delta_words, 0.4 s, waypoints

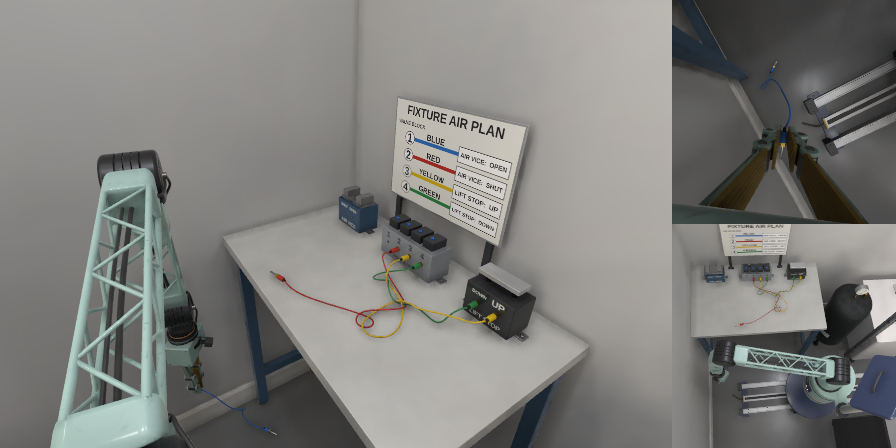R -485 1104 875, -1 100 2, -5 2 -100, 13. Camera 1485, 0 48 88, 100 0 0

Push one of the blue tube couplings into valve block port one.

R left 2 up 167 near 8 tipnear 1 cw 4 close 6
